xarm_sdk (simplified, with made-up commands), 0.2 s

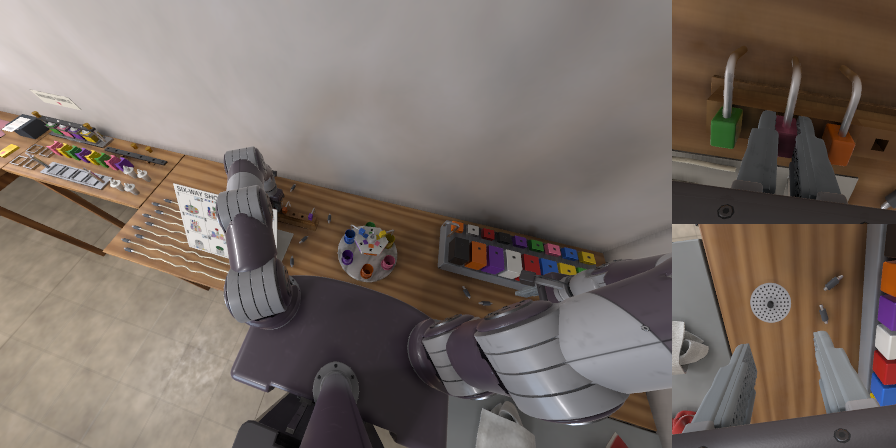R 235 -411 329, 0 0 -100, 100 8 0, 48. L 472 446 61, 0 1 -100, 0 -100 -1, 16. Base. Camera 5 19 921, 47 14 -87, 29 -96 0
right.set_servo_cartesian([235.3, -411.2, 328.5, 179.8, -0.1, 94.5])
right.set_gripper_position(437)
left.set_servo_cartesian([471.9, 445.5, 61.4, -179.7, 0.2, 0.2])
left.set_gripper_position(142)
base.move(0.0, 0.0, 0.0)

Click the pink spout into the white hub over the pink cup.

right.set_servo_cartesian([235.2, -411.2, 328.5, 179.8, -0.1, 94.5])
left.set_servo_cartesian([471.9, 445.6, 72.3, -179.7, 0.2, 0.2])
left.set_gripper_position(0)
